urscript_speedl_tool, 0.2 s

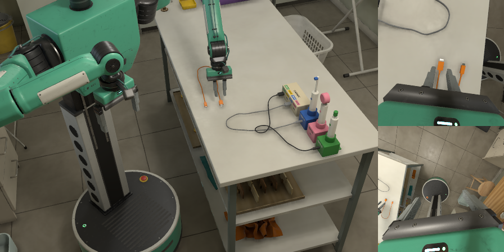R -252 862 971, 0 100 0, -69 0 -72, 110. L 68 1293 1591, 3 96 -29, -99 0 -11, 28. Base. Camera 1345, -4 68 73, 100 6 0

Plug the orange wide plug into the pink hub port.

speedl(in_tool([0.000, 0.000, 0.000, 0.00, 0.00, 0.00]), a=5) # right
rq_move(0) # right
speedl(in_tool([-0.005, -0.001, 0.006, -0.01, 0.01, 0.01]), a=5) # left
rq_move(189) # left
set_base([0.000, 0.000, 0.00])
